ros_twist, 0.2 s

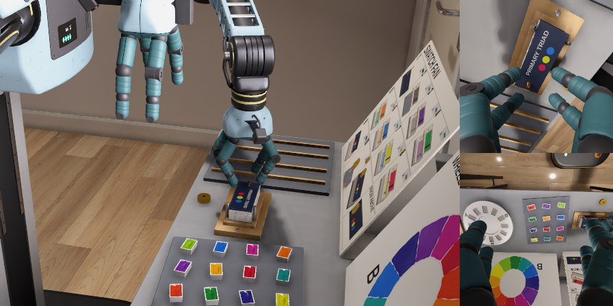R 365 -348 320, 0 0 -100, 0 100 0, 112, tips 19 -66 131, 19 66 131, -19 66 131, -19 -66 131. L 462 -94 79, -1 3 -100, -93 -36 0, 33, tips 19 25 131, 19 -24 130, -19 -23 130, -19 24 130. Base. Camera 579 -1092 611, -13 89 -44, 99 16 3

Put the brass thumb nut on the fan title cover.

right_twist: {linear: {x: 0.000, y: 0.000, z: 0.000}, angular: {x: 0.00, y: 0.00, z: 0.00}}
right_gripper: {position: 0.112}
right_thumb: {thumb_x: 0.000, thumb_y: 0.000, thumb_z: 0.000}
right_index: {index_x: 0.000, index_y: 0.000, index_z: 0.000}
right_middle: {middle_x: 0.000, middle_y: 0.000, middle_z: 0.000}
right_ring: {ring_x: 0.000, ring_y: 0.000, ring_z: 0.000}
left_twist: {linear: {x: -0.063, y: 0.000, z: 0.028}, angular: {x: 0.10, y: 0.11, z: 2.01}}
left_gripper: {position: 0.034}
left_thumb: {thumb_x: 0.000, thumb_y: 0.000, thumb_z: 0.000}
left_index: {index_x: 0.000, index_y: 0.000, index_z: 0.000}
left_middle: {middle_x: 0.000, middle_y: 0.000, middle_z: 0.000}
left_ring: {ring_x: 0.000, ring_y: 0.000, ring_z: 0.000}
cmd_vel: {linear: {x: 0.000, y: 0.000}, angular: {z: 0.00}}
